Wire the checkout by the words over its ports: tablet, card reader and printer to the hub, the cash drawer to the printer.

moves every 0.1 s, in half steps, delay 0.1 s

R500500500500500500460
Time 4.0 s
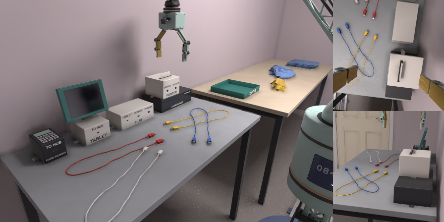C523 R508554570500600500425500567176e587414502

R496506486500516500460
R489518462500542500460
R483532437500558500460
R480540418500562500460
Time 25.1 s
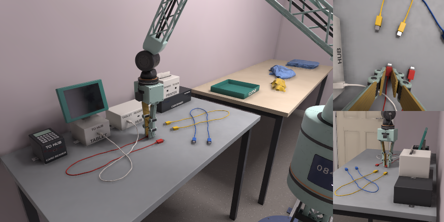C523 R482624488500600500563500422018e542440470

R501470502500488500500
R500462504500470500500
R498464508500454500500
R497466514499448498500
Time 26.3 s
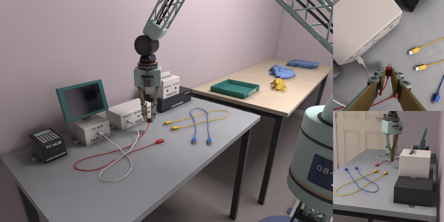C523 R480611501500600499600500507018e549434476

R492504536501448502500
R490506535503448501500
R486508533503450501500
R482508531502448499500
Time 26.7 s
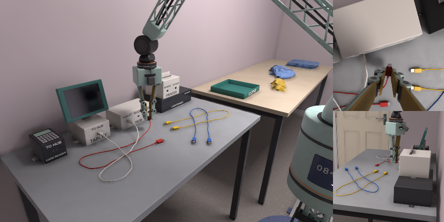C523 R478612509500600500589500545018e549436480

R479510530500450500500
R480512527501460502500
R479512523502472503500
R487506513501484502500
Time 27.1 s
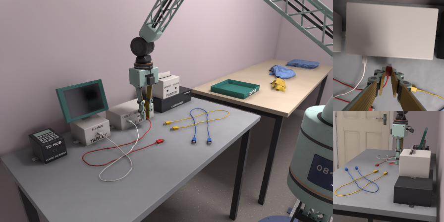C523 R474614515500600500568500573018e546442485

hold
hold
R500500500
hold
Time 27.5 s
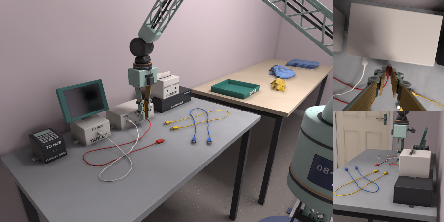C523 R473614516500600500566500575018e546442485

R497500502
R492500503
R489500505
R490500507
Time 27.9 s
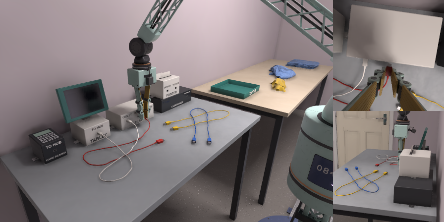C523 R472615517500600500566500575018e545443485

R491500508
R491500508
R490500507
R490500507
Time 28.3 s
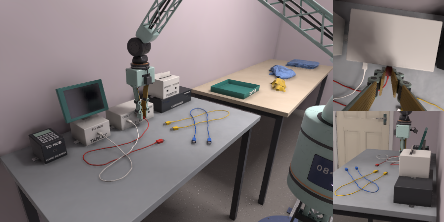C523 R470614518501600500566500575018e545444486

R489500509
R488500510
R484502513
R483502514
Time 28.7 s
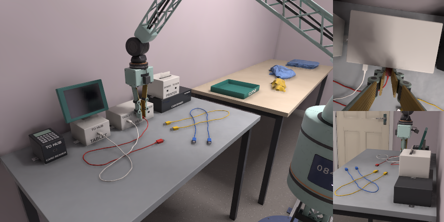C523 R469614519502600499566500575018e544446487

R482502516
R488502510
R492502505503500505500
R497502502
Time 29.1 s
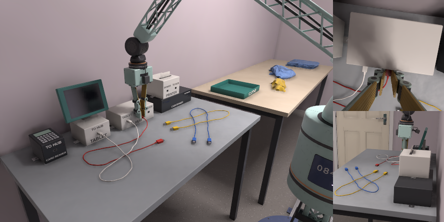C523 R468614519501600499566500575018e544446487

R500500500
R502500499
hold
hold
R502500499500500500515
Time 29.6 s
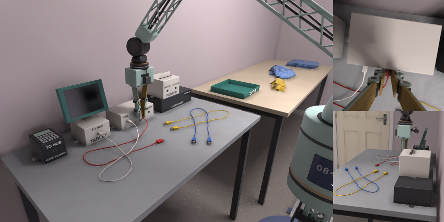C523 R468614519499600500566500575018e544445487

hold
hold
hold
R504494495
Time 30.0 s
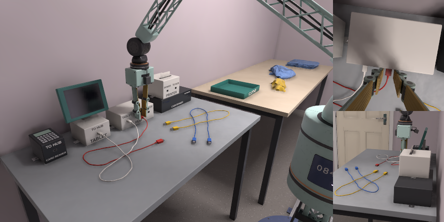C523 R469615519499600500566501575033e544445487

R515480483
R524470470500506500500
R529474460501518497500
R527486457501534497500
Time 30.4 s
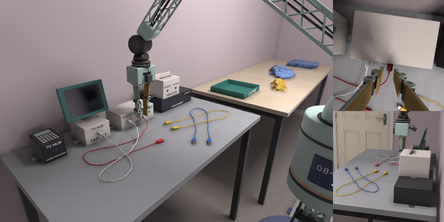C523 R471611516499600500567501574033e547440484

R526492452499550498500
R527494449499560498500
R525498450499562498500
R525502450499562498500
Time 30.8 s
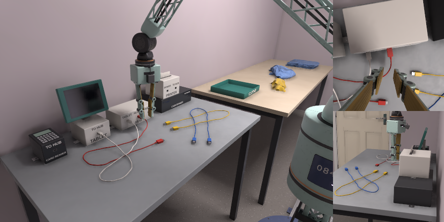C523 R477608506499600501588500547033e550434478

R525502450497564499500
R525502450497564499500
R525504450499562498500
R522508450499562498500
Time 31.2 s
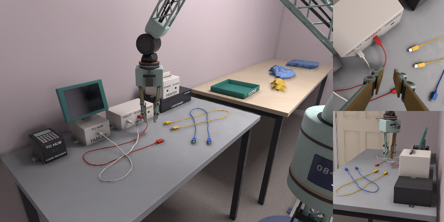C523 R483609495499600501600501500033e551430472

R523510451497562499500
R523510451497562499500
R523512451499562498500
R523514451499562498500
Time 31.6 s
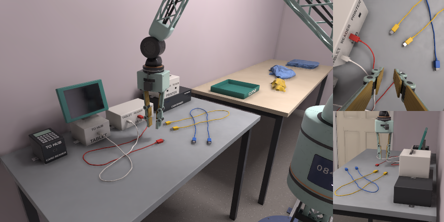C523 R488611484499600501589501455033e552428466

R524518453497562499500
R519516464497552499500
R510510482499526498500
R501502494499506498500
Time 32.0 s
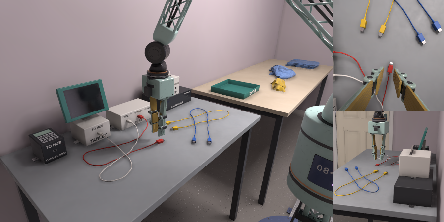C523 R493614474499600501561501421033e551427461

hold
hold
R498522501
R498542501500502500500
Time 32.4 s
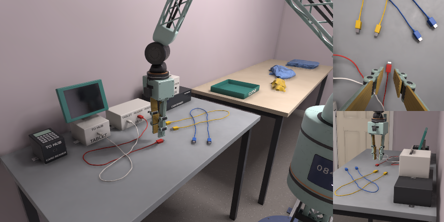C523 R493614474500600500559500419033e550428460

R498548501
R501538502500500500467
R501522502
hold
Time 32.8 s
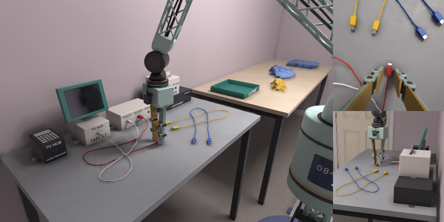C523 R493623474501600500558500419033e545434462

hold
hold
hold
R499494498
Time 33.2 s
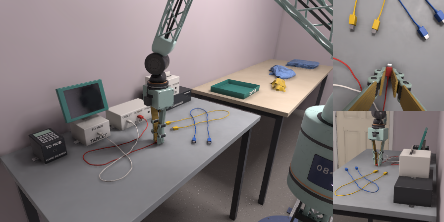C523 R493624474500600500558500419018e545434462

R495474496498494501500
R488450493500488500500
R465438480500474500500
R440442463500458500500
